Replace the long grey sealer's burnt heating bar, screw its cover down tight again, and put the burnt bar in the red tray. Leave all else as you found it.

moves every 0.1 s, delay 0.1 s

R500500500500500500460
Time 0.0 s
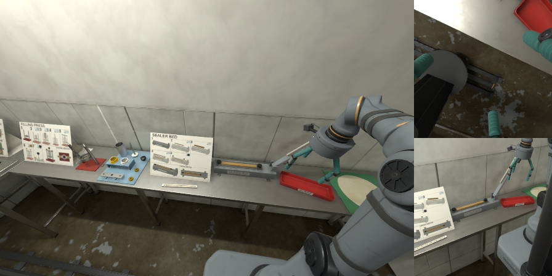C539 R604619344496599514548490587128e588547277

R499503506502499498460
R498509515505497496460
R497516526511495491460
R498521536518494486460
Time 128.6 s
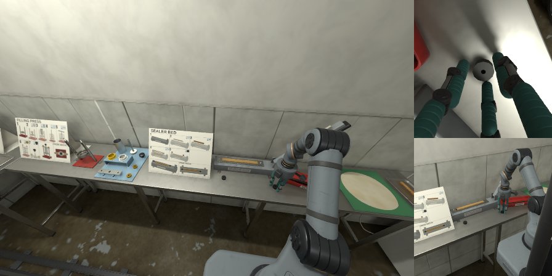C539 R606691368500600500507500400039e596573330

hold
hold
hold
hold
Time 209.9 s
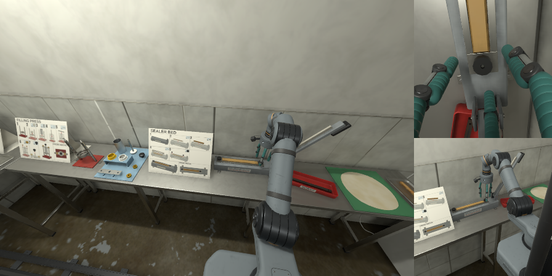C539 R589666401502600506446496584070e570570340

R492458489522482490500
R493466489520483489500
R494473491517486489500
R496482494512489492500
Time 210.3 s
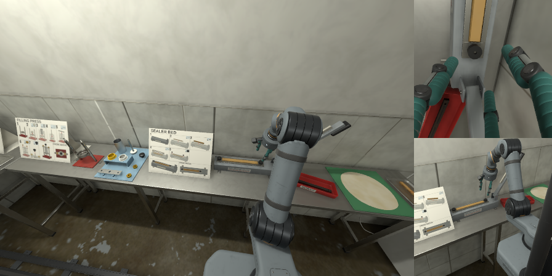C539 R587649397510592539425482564070e562553317

R498489496507493495500
R499495498503497497500
R499498500501499499500
hold
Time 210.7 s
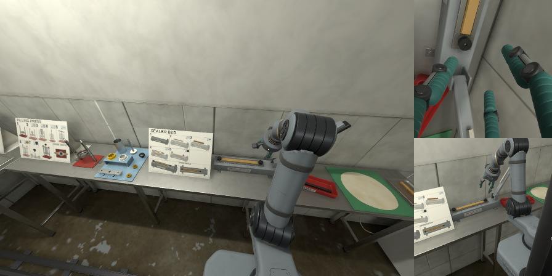C539 R585644395513586549419481555070e560550311

hold
hold
hold
hold
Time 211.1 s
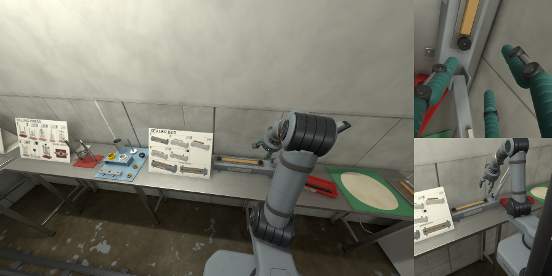C539 R586644396512586549418481555070e560550312

hold
hold
hold
hold
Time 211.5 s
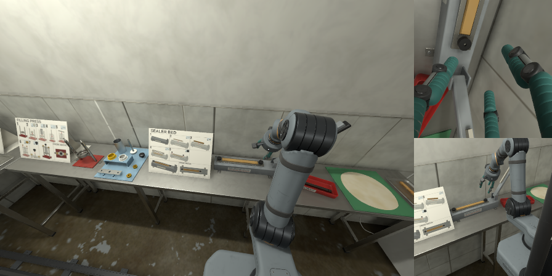C539 R586644396512586549419481555070e560550312

hold
hold
hold
hold
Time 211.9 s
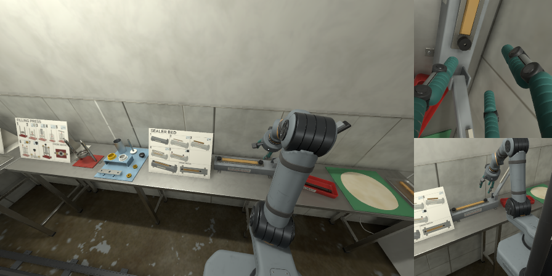C539 R586644396512586549419481555070e560550312

done
